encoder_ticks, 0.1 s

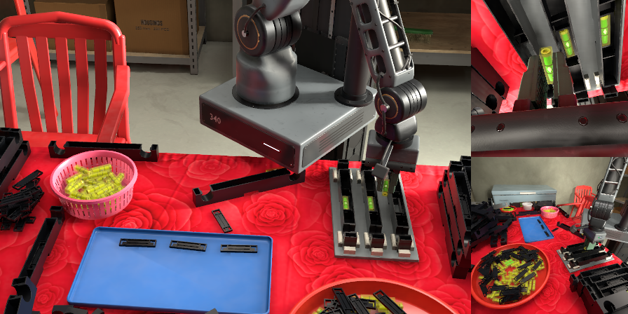R joints -80 28 122 0 30 51, 126 376 94, 0 1 -100, 48 -88 0, 11. Torso joints 478. Base. Camera 1058 826 866, -60 -55 -58, -68 73 0
1137,2363,3431,2047,2394,2633,11,478,0,0,2048

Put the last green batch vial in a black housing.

1088,2418,3399,2048,2371,2614,8,478,0,0,2048
